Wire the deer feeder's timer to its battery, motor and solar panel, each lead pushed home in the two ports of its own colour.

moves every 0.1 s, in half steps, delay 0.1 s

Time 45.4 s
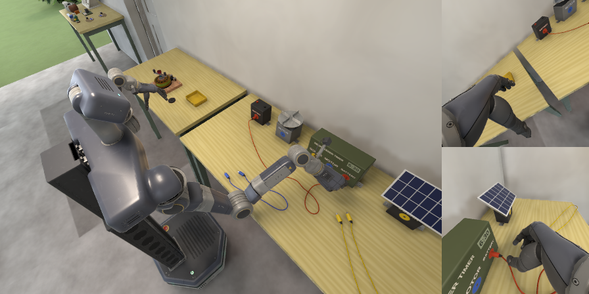C551 R597702362551580533555500416015t515526625i516569626m506543574r490540566l479539559e494703339 L392674478500600500421500439096t515512623i521394624m504394625r487393622l472396602e324683449

R499494502500492500500e505498486
R498488503500486500500e508496481
R495482506500480500500e508496473
R493480509500474500500e510494467
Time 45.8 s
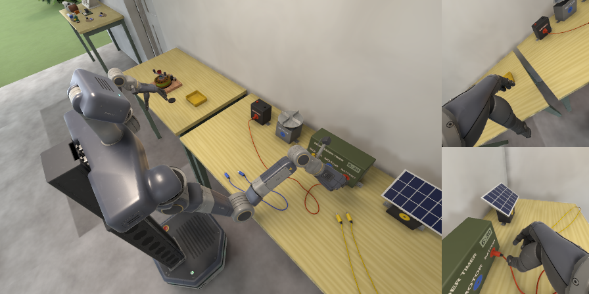C551 R597701363549580536560499420015t515526625i516569626m506543574r490540566l479539559e495702336 L392674478500600500421500439096t515512623i521394624m504394625r487393622l472396602e324683449

R490480513500470500500e510494462
R483478515498464499500e510492455
R474478518497458500500e508492448
R466480521496454499500e506490444
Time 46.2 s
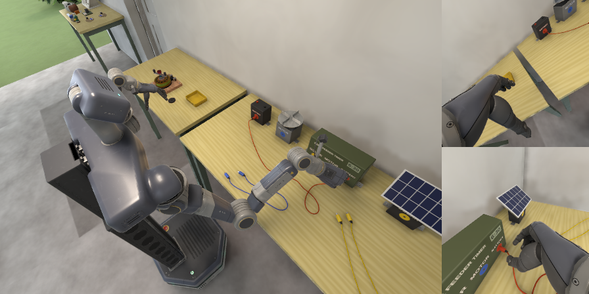C551 R594696366539580545576499436015t515526625i516568626m506543574r490540566l479539559e497701328 L392674478500600500421500439096t515512623i521394624m504394625r487393622l472396602e324683449

R457484522494450498500e502490438
R444490523493446499500e499490436
R432498523492444501500e495488435
R422504523492442501500e490488431
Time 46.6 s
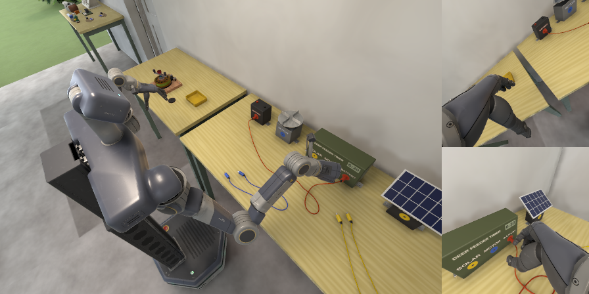C551 R584693372521582553595496468015t515526625i516568626m506543574r490540566l479539559e497699314 L392674478500600500421500439096t515512623i521394624m504394625r487393622l472396602e324683449

R414510519492440501500e486486431
R405516515493440502500e480486434
R397520511496442505500e476488436
R394522509499444504500e474488439
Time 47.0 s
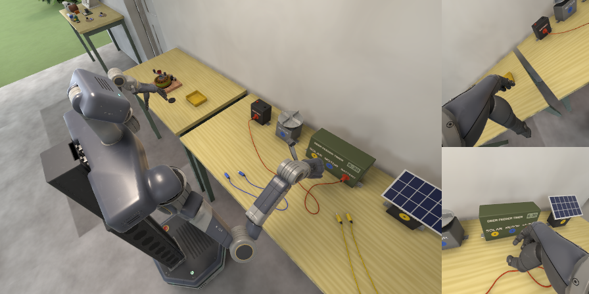C551 R564695376498586551599495512015t515526625i516568626m506543574r490540566l479539559e494697300 L392674478500600500421500439096t515512623i521394624m504394625r487393622l472396602e324683449

R395520504502448507500e473486443
R398518501504454508500e471486449
R403516498505458509500e472488455
R410512496507462508500e474490462
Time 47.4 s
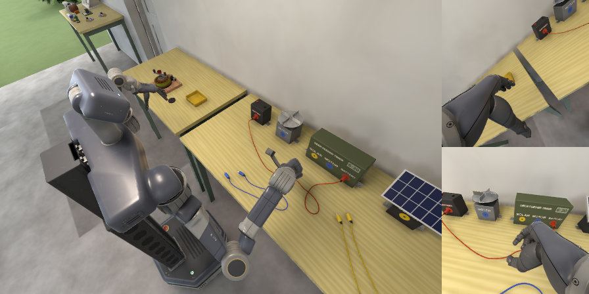C551 R541699378475585546587499549015t515526625i516568626m506543574r490540566l479539559e487694287 L392674478500600500421500439096t515512623i521394624m504394625r487393622l472396602e324683449

R421508494507468508500e477490467
R432506496507474508500e480490474
R448504495507480508500e485492481
R462502496506486505500e490496487
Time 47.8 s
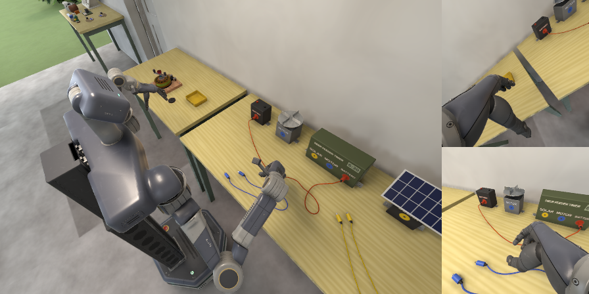C551 R522701377460581542572500569015t515526625i516568626m506543574r490540566l479539559e482693280 L392674478500600500421500439096t515512623i521394624m504394625r487393622l472396602e324683449

R478500498503492502500e495496494
R491500498e500496497
hold
hold
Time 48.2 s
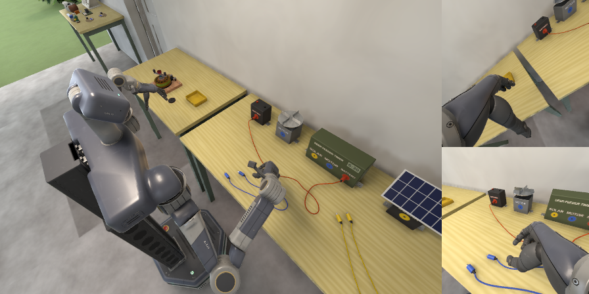C551 R517700376455579541567500574015t515526625i516568626m506543574r490540566l479539559e480692278 L392674478500600500421500439096t515512623i521394624m504394625r487393622l472396602e324683449

R500502500
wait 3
R500502500
hold
hold
R487520510
R477540520
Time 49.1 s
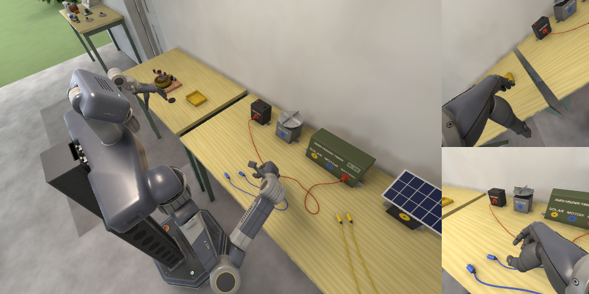C551 R517701376455579541568500574015t515526625i516568626m506543574r490540566l479539559e480692278 L392674478500600500421500439096t515512623i521394624m504394625r487393622l472396602e324683449

R469552527
R468554528
R470548525e480522510
R478538518
